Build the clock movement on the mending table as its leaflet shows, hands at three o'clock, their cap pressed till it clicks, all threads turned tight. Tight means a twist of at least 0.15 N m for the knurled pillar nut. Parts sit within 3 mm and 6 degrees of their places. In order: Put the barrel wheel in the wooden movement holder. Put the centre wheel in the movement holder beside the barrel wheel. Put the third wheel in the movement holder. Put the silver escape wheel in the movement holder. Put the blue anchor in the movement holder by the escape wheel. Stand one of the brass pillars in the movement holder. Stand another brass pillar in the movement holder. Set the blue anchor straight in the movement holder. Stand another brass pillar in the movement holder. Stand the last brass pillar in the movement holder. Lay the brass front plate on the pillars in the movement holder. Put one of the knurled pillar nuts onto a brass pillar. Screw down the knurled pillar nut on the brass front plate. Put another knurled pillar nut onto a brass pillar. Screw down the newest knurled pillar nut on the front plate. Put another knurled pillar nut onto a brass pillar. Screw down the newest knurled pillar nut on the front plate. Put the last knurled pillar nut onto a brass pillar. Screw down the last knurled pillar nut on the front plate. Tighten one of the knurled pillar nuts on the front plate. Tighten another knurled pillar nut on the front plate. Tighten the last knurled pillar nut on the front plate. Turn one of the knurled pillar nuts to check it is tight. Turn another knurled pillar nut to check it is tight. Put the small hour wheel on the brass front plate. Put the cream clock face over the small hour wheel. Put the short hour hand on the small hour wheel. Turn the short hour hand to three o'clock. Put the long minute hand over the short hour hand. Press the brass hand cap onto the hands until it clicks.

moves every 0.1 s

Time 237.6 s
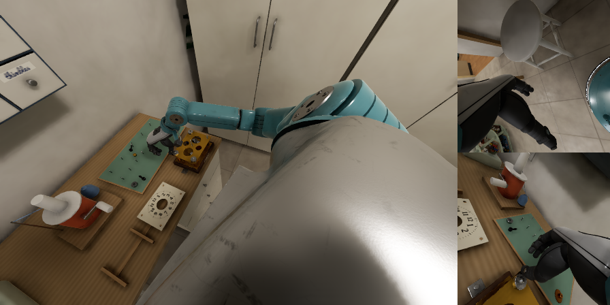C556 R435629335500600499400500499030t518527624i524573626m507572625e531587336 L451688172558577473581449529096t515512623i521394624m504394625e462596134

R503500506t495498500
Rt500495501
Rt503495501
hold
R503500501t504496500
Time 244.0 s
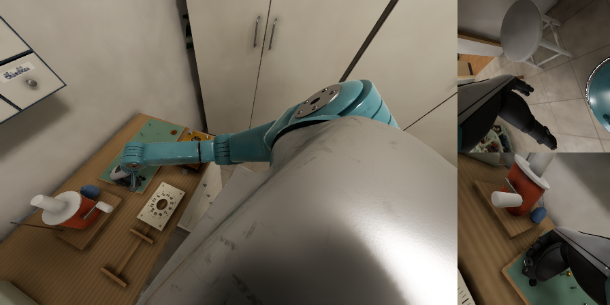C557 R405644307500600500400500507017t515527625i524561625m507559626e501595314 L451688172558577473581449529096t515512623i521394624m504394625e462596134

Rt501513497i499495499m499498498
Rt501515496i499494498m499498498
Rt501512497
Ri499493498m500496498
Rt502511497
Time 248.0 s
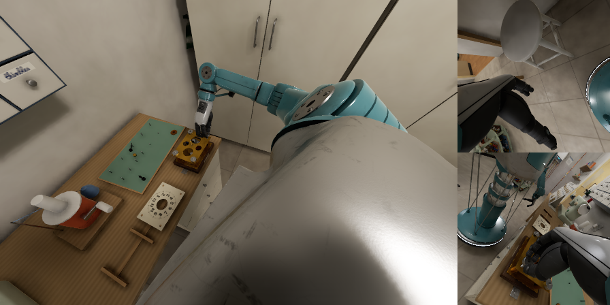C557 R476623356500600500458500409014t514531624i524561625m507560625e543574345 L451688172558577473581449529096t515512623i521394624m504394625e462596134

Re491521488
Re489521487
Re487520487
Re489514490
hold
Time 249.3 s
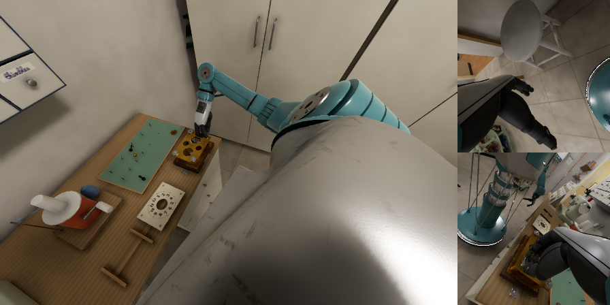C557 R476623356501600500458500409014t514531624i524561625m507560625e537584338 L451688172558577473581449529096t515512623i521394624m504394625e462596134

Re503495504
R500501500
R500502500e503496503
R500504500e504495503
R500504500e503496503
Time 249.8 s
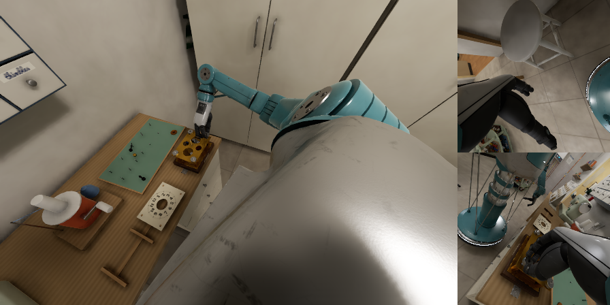C557 R476625356501600500458500409014t514531624i524561625m507560625e539581340 L451688172558577473581449529096t515512623i521394624m504394625e462596134

R500503500
R500501500
hold
hold
R500505500t503514496i497488496
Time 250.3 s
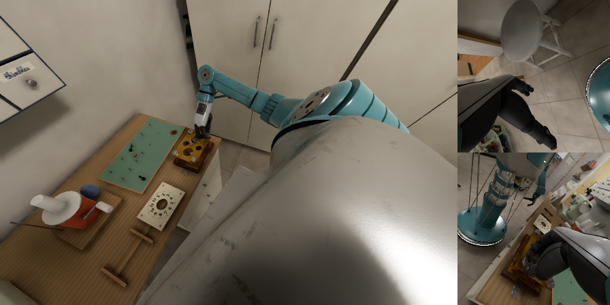C557 R476625356501600500458500409014t514531624i524561625m507560625e539581340 L451688172558577473581449529096t515512623i521394624m504394625e462596134

R500509500
R500507500
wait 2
Rt502511497i499491497m500497499
Rt501504499i500497499m500499500
Rt500499500i500501500m500501500
R500500500t500499500i499501500m500501500
Rt500498500i499502500m500502500
Rt500498500i500502500m500503500
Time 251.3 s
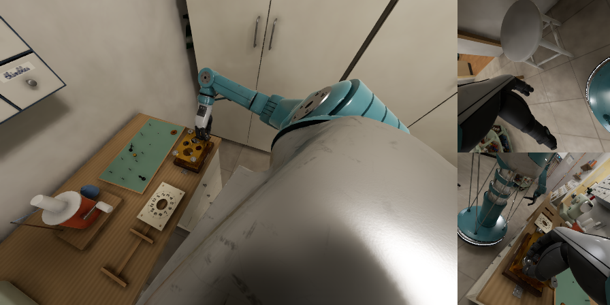C557 R476627356501600500458500409018t515529624i523563626m507561625e539582340 L451688172558577473581449529096t515512623i521394624m504394625e462596134

Rt500495500i500506500m500507500
Rt500492500i500509500m500510500
Rt500494500i500508500
Rm500505500
hold
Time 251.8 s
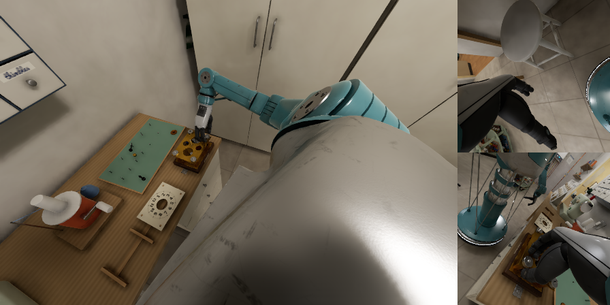C557 R476627356501600500458500409035t515522624i523572626m507572625e539582340 L451688172558577473581449529096t515512623i521394624m504394625e462596134

hold
R500500499
R498500494
R496500489500500501500
R499501488
R504500489
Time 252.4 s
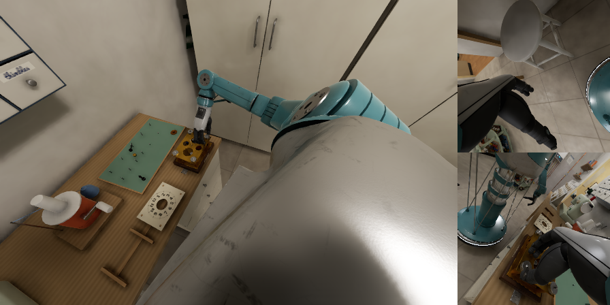C557 R475627353500600500458500409040t514517625i523573626m507572625e540583339 L451688172558577473581449529096t515512623i521394624m504394625e462596134

R504500488t502505500
R501501487t503507499
R496501488t502510499
R492501490t500512499
R488500494t497512499
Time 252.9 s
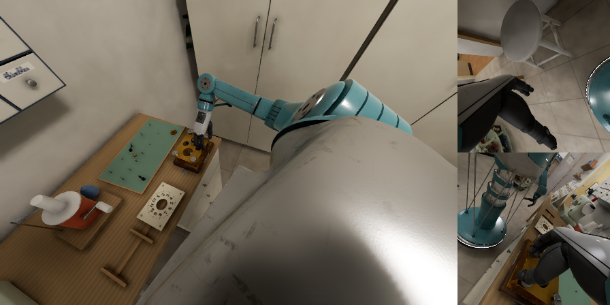C557 R475628347501600500458500409039t520518625i523573626m507572625e542584338 L451687172558577473581449529096t515512623i521394624m504394625e462596134

R486499499t495510499
R486499504t491507498
R489499509t491502499
R495500511t496498500
R500501511t500495501
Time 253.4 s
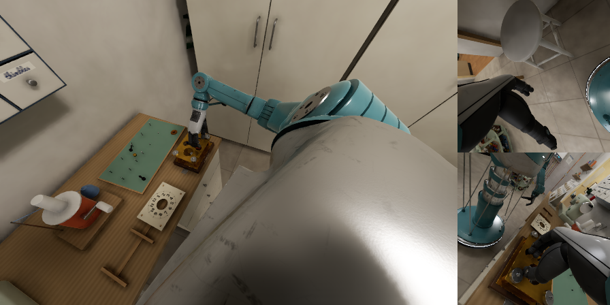C557 R470628350500600500458500409030t513527623i523573626m507572625e537584338 L451688172558577473581449529096t515512623i521394624m504394625e462596134

R504501510t502494501
R507501508t502494501
R511500506t503493501
R514501502t504492501
R513501496
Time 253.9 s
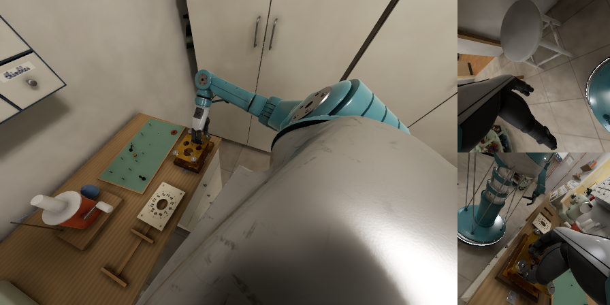C557 R473628353500600500458500409037t511520624i523573626m507572625e539583339 L451688172558577473581449529096t515512623i521394624m504394625e462596134

R510501491t507497501
R506500488t507501501
R502500488t506505500
R497500489t503508500
R492500491t500508499
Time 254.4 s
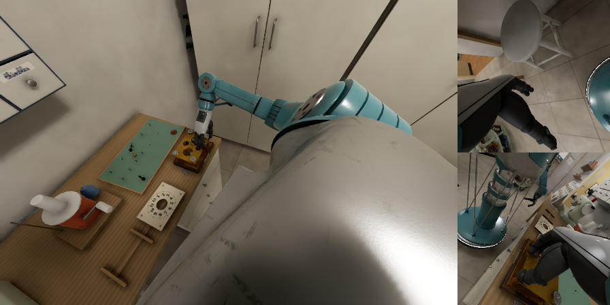C557 R476628348500600500458500409041t520516625i523573626m507572625e543584338 L451688172558577473581449529096t515512623i521394624m504394625e462596134

R489500494t497508499
R487500498t495508499
R487500503t493507499
R488500508t489505499
R493500512t489500500
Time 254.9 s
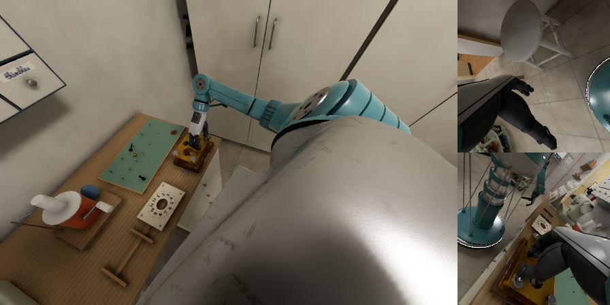C556 R471628348500600500458500409029t520528623i523573626m507572625e538584338 L451688172558577473581449529096t515512623i521394624m504394625e462596134

R499500513t491496500
R504500512t493493501
R507500510t495491501
R510501505t499492501
R512501501t501494501
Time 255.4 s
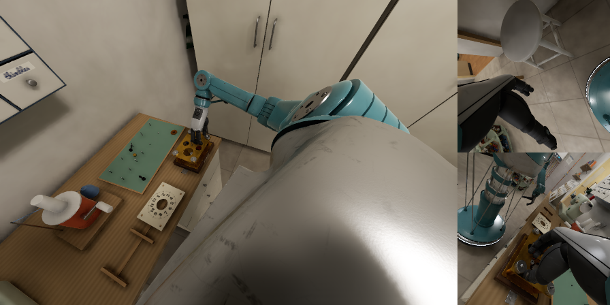C557 R472628353500600500458500409035t509522624i523573626m507572625e538583339 L451688172558577473581449529096t515512623i521394624m504394625e462596134

R512500496t504496501
R509500492t505499501
R505500489t507502500
R500500488t506505500
R495500488t505508499
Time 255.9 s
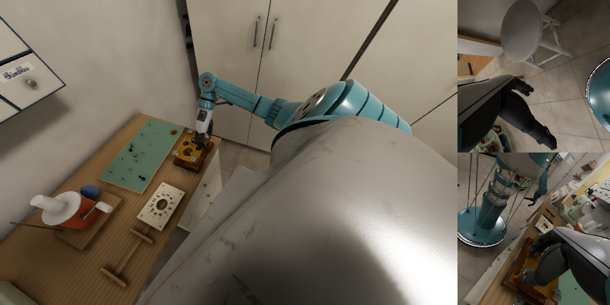C557 R476628350500600500458500409044t513513625i523573626m507572625e543583338 L451687172558577473581449529096t515512623i521394624m504394625e462596134

R491500489t503511499
R488500493t500512499
R486499498t497512499
R486500504t493509499
R487500508
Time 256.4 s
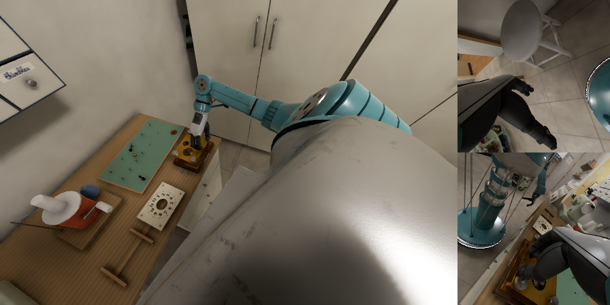C556 R472628347501600500458500409030t523527624i523573626m507572625e539585338 L451688172558577473581449529096t515512623i521394624m504394625e462596134

R493500511t490500500
R498500512t492497500
R503500511t494495500
R508500509t497493501
R510500505t500494501
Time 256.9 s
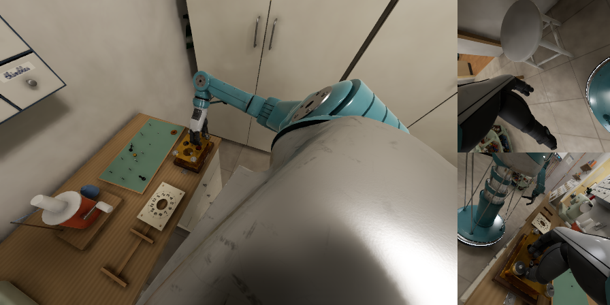C557 R471628353500600500458500409031t510526623i523573626m507572625e537583339 L451688172558577473581449529096t515512623i521394624m504394625e462596134

R512500501t502494501
R512501496t505494501
R510501492t507496501
R506501488t509499501
R501501487t509504500
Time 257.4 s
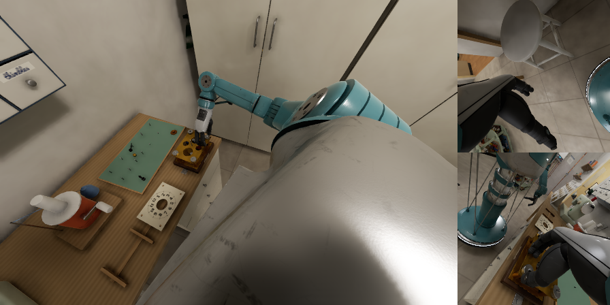C557 R476628351500600500458500409043t512514625i523573626m507572625e542583338 L451687171558577473581449529096t515512623i521394624m504394625e462596134

R496500488t507507500
R491500490t504510499
R488500493t500511499
R487500497t497511499
R490499499t494509499
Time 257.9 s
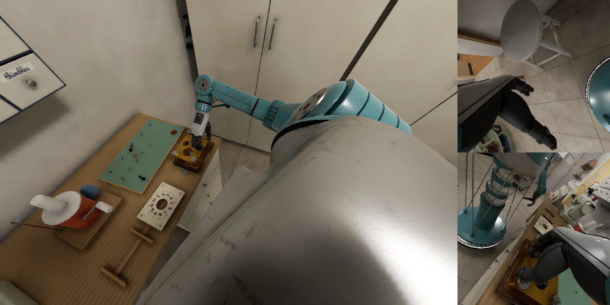C556 R473628347501600500458500409036t526521624i523573626m507572625e540585338 L451688172558577473581449529096t515512623i521394624m504394625e462596134

R493499500t490506499
Rt490502500
Rt494498500
R499500500t498496501
R497500503t500495501
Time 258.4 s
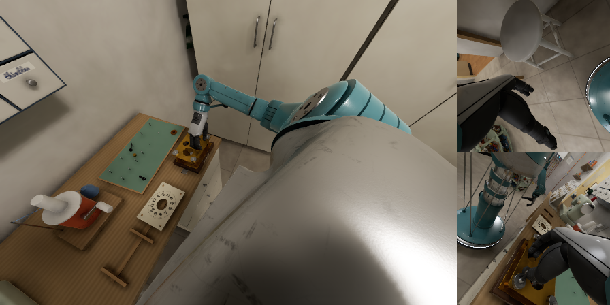C557 R472628347500600500458500409031t515526624i523573626m507572625e539585338 L451688172558577473581449529096t515512623i521394624m504394625e462596134

R494501507t501495501
R495501511t499494501
R499501513t498492501
R505500513t498490501
R509501510t500490501
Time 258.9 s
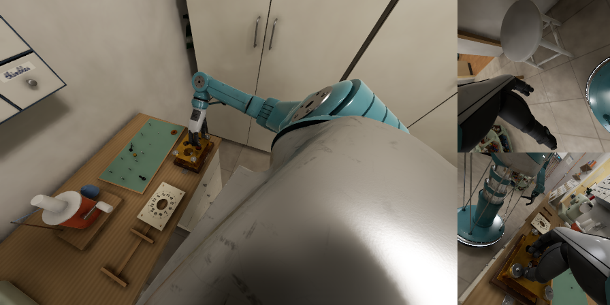C557 R470628351500600500458500409031t514526624i523573626m507572625e536583339 L451688172558577473581449529096t515512623i521394624m504394625e462596134

R512501505t502491501
R513501501
R512500496t504498500
R508500492t503501500
R504500489t502503500
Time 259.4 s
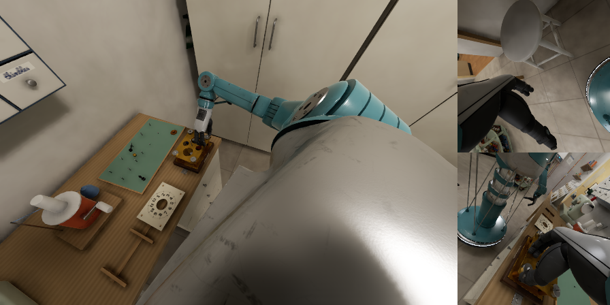C557 R476628352500600500458500409043t515514625i523573626m507572625e542583339 L451688172558577473581449529096t515512623i521394624m504394625e462596134

R501500489t501505500
R496500489t501507499
R492500491t500509499
R488500494t498511499
R486500498t495511499
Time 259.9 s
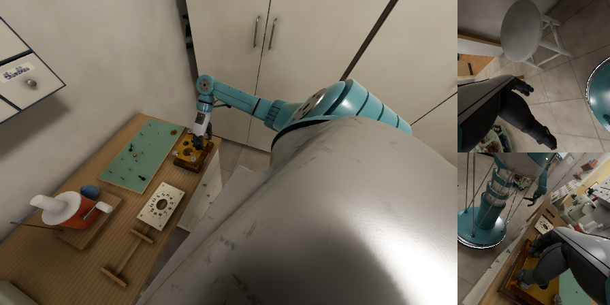C557 R475628347501600500458500409042t521515625i523573626m507572625e542584338 L451687172558577473581449529096t515512623i521394624m504394625e462596134

R486500503t492510499
R487500507t491508499
R492500508t488502499
R497500504t492498500
Rt497495501
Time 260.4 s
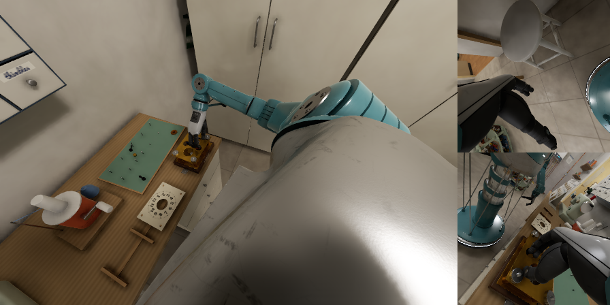C557 R470628349500600500458500409030t513527623i523573626m507572625e537584338 L451687172558577473581449529096t515512623i521394624m504394625e462596134

Rt502494501
R500500501
R500500505
R502500509t503496501
R505500511t503495501
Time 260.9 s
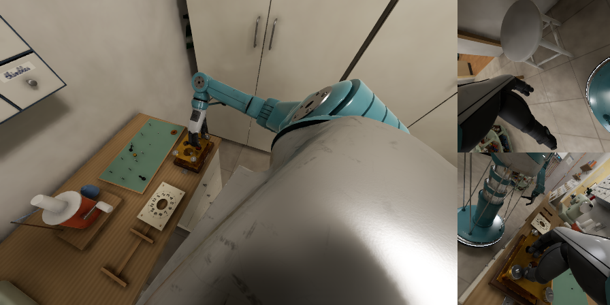C556 R470628351500600500458500409031t514526624i523573626m507572625e536584339 L451688172558577473581449529096t515512623i521394624m504394625e462596134

R509501510t503493501
R512501506
R514501501t504493501
R513501496t506495501
R511501492t507498501
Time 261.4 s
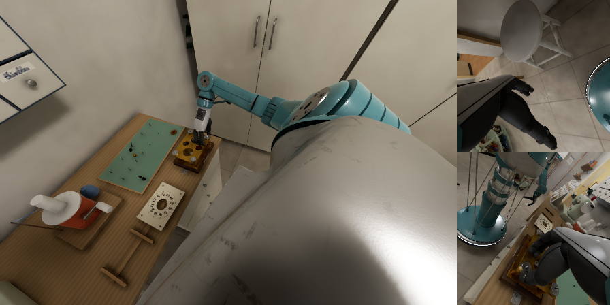C557 R475628352500600500458500409042t515515625i523573626m507572625e540583339 L451687172558577473581449529096t515512623i521394624m504394625e462596134

R506500489t505502500
R501500488t503505500
R496500490t501506500
R493500492t499507499
R494500495t497506499
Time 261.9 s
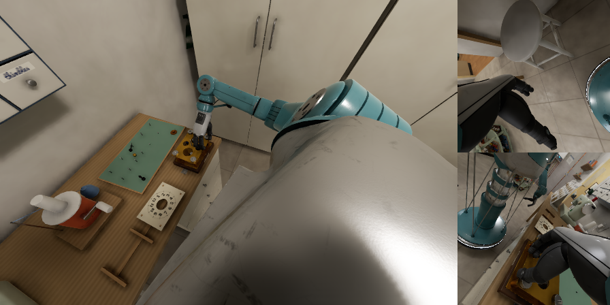C557 R475629347501600500458500409038t522519625i523573626m507572625e543584338 L451688172558577473581449529096t515512623i521394624m504394625e462596134

Rt495506499
Rt493504499
Rt492504499
R498498501t491504499
R498488501t490503499
R498477501t489503499
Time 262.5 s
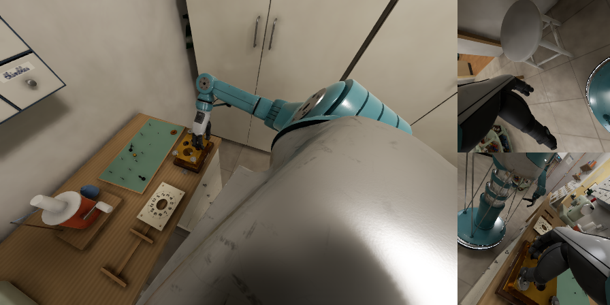C557 R474625347500600500458500409033t515524624i523573626m507572625e543584338 L451687172558577473581449529096t515512623i521394624m504394625e462596134

R499471501t491502499
R500473500t501498501
R500483500t504497501
Rt505497501
hold
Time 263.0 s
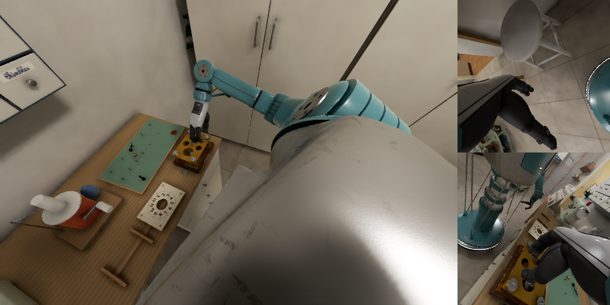C557 R474616347500600500458500409035t514522624i523573626m507572625e542581340 L451688172558577473581449529096t515512623i521394624m504394625e462596134

hold
Rt500499500i500501500
Rt500492501i499510501m499491494
Rt500480501i496521501m498476477
Rt500472500i494525500m499474462
Rt500474498i494521498m502482459
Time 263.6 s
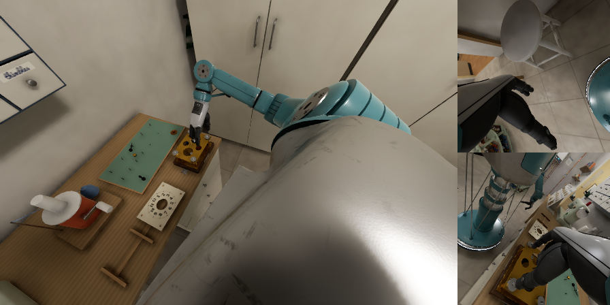C557 R474617347500600500458500409057t515499626i519596627m506546595e542581340 L451688172558577473581449529096t515512623i521394624m504394625e462596134

Ri495513496m502493475
Rm500499487
Ri499504499m500500495
Rm500500496
Rm500500498
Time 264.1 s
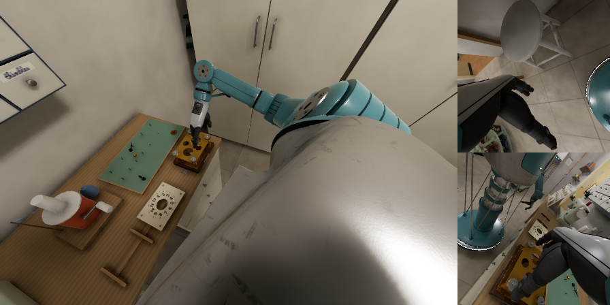C557 R474617347500600500458500409071t515488623i515606624m506543574e542581340 L451688172558577473581449529096t515512623i521394624m504394625e462596134

hold
R500499501t501507501i500491502
R498495502500503500500t500513501i499485502
R495492505500507500500t500515500i499484498
R491495509500512500500t500512495i500488493
R488501512500516500500t500511488i500489486
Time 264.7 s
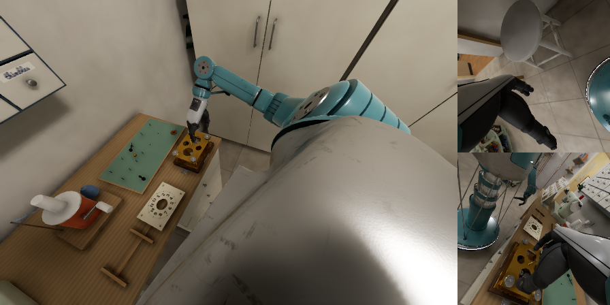C557 R471614350500600500447500415044t515506622i515586621m506544574e542581341 L451688172558577473581449529096t515512623i521394624m504394625e462596134

R486504513500519500500t500512484i501489485
R486505513500519500500t501510487i502490490
R487505512500519501500t501511492i502491495
R487505513500519501500t500501499i500501501
R487505513501519500500t500507498i500496498m500500498
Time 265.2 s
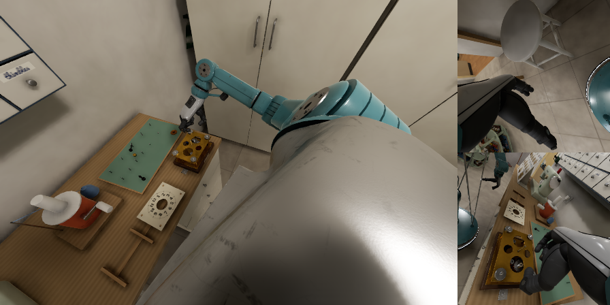C557 R464617357500600499421500439025t516519607i517574609m506544574e541582339 L451688172558577473581449529096t515512623i521394624m504394625e462596134

R486505513501518500500t500503499i500497499m500500501
R486506513500518500500t501504499m500500501
R487507513500518500500t500498500i500499500m500500501
R488511512501517500500t500501499i500497499m500500498
R490516510501515501500t500499500i500500501m500500499
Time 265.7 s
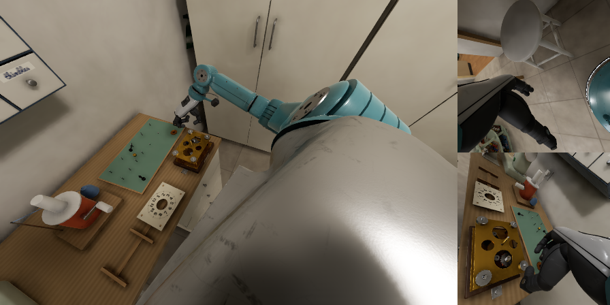C557 R457622363500600500406500467019t516522606i517569607m506544574e538585338 L451688172558577473581449529096t515512623i521394624m504394625e462596134

R494519506500509500500t500501500i500499500
R497517503500504500500t501501501i500501501m500500501
R499510500
R500504500t500501500i500501500
hold
hold
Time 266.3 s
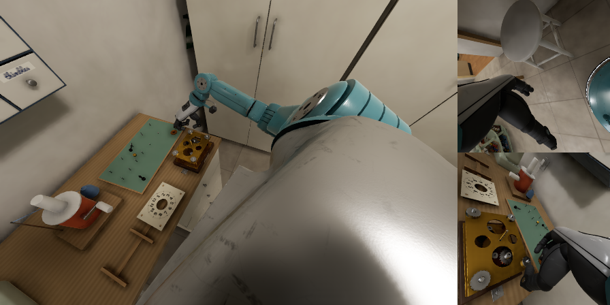C557 R456627364500600500404500473018t517523607i517570608m506543574e537587336 L451688172558577473581449529096t515512623i521394624m504394625e462596134

hold
Re493509492
Re486516484
Re482518481
Re481515482
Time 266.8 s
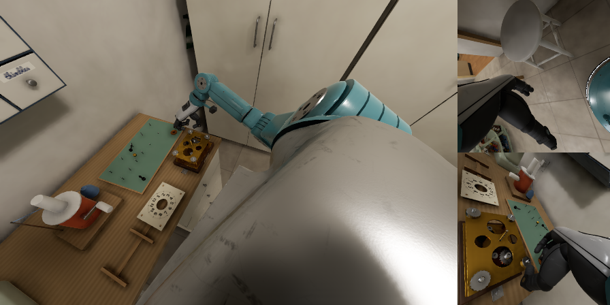C557 R456627364500600500404500473018t517524606i517571608m506544574e533592331 L451688172558577473581449529096t515512623i521394624m504394625e462596134

Re480513483
hold
hold
hold
R500505500t500502500i500497500
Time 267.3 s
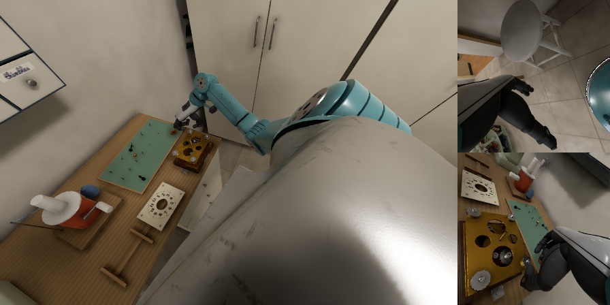C557 R456627364500600500404500473018t517524606i517571608m506544574e528595326 L451688172558577473581449529096t515512623i521394624m504394625e462596134

R500510500i500498499
R500512500i500498500
R500511500t500502499i500498499
R500510500t501505499i501495499m500500497
R500507500t500499500i500499500m500501500
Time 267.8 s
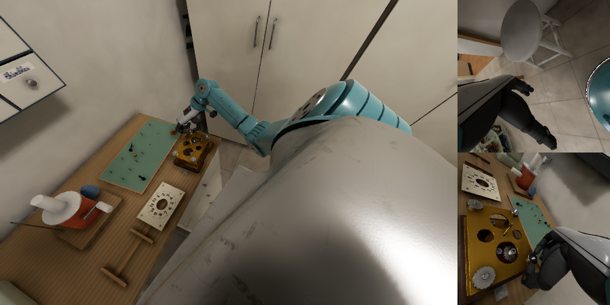C557 R456633364500600500404500473012t517528606i518566607m506544573e528596325 L451688172558577473581449529096t515512623i521394624m504394625e462596134

R500504500t500499501i500501501m500500501
hold
hold
R500499500t501502500i500498501
R500497500t501505500i500496501
Ri500495500
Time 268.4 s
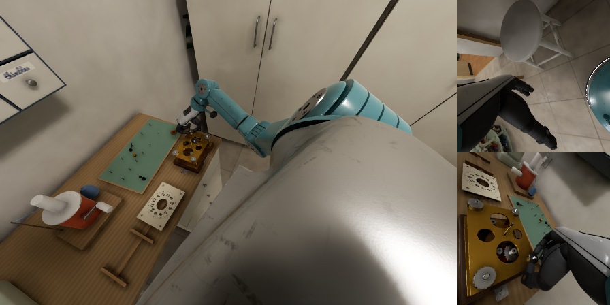C557 R456633364500600500404500473013t517527607i517567608m506543574e528596325 L451688172558577473581449529096t515512623i521394624m504394625e462596134

Ri500495500
Rt500498500i501495500
R500499500500502500500t500501498i501496498m500500499
R500499500500508500500t501509495i502490494m500500497e500506492
R501500500500515500500t501517491i503485490
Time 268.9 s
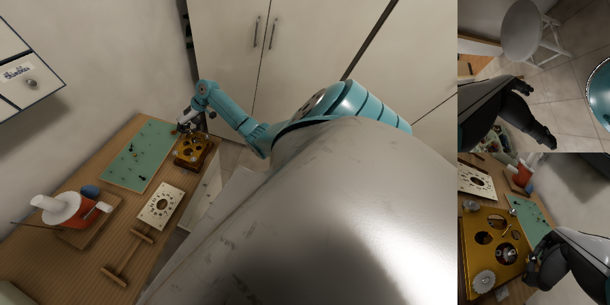C557 R456633364500600500403500477008t518529606i518562608m506543573e528597324 L451687172558577473581449529096t515512623i521394624m504394625e462596134

R501500500500519500500t502518492i503484490m500500497
R500500500500519500500t503519491i504482489m500500497
R500500500500519500500m500500497
R500500500500519500500m500500497
R500500500500519500500t502519490m500500497
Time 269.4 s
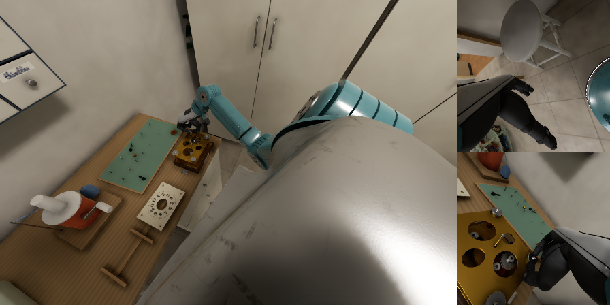C557 R456633364500600500401500512007t518530606i518562608m506544569e530602317 L451687172558577473581449529096t515512623i521394624m504394625e462596134

R500500500500519500500
R499500500500519501500m500500497
R499500500500519501500
R499500500500519500500m500500497
R499500500500519500500
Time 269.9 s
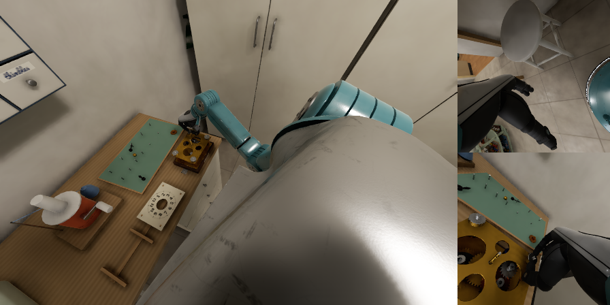C557 R457633364500600500412500548007t517530607i518562608m506544564e529605309 L451687172558577473581449529096t515512623i521394624m504394625e462596134

R499500500500519500500e495504488
R499500500500519500500m500501499e499502493
R499500500501519500500e501501497
R499500501501519500500e501501498
R499500501500519500500e499500499
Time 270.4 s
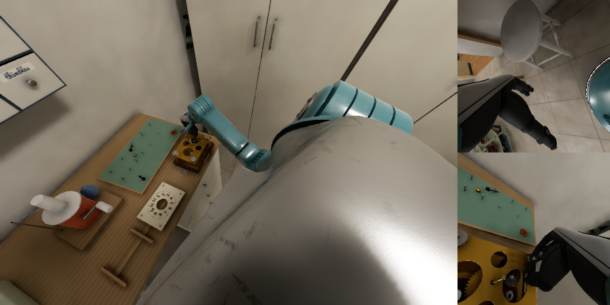C556 R457633364500600500431500573007t516530607i518562608m506545563e528607306 L451688172558577473581449529096t515512623i521394624m504394625e462596134

R499500501500519500500e498500501
R499500501500519500500e497499502
R499500501500519500500e495499502
R500500501500519500500
R500500501500519500500e490499499
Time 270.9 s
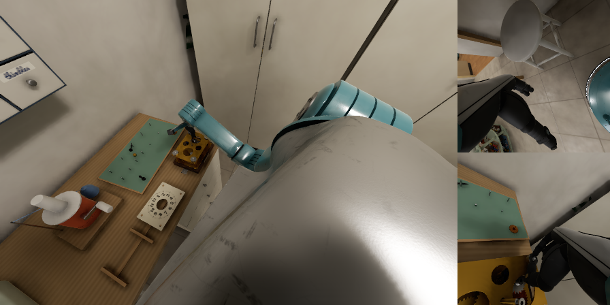C557 R457633364499600500463500593007t515531607i518562608m506545563e526607305 L451688172558577473581449529096t515512623i521394624m504394625e462596134

R499500501500519500500e491497504
R500500501500519499500e492496507
R500500501500520499500e491496507
R500500501500519500500e490496507
R500500501500515500500t507519490
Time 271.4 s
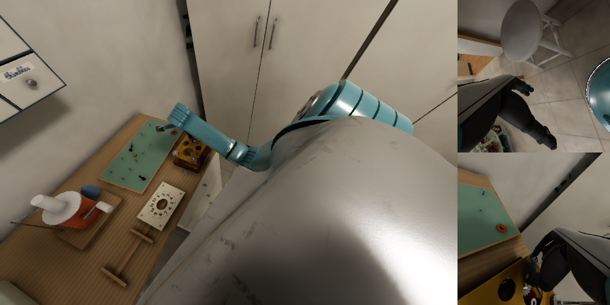C556 R457633364499600500493500600007t514531607i518562608m506545563e522605307 L451688172558577473581449529096t515512623i521394624m504394625e462596134

R500500501500510499500e494497505
R500500501500507499500
R500500501500507500500
R500500501500507500500
R500500501500507500500
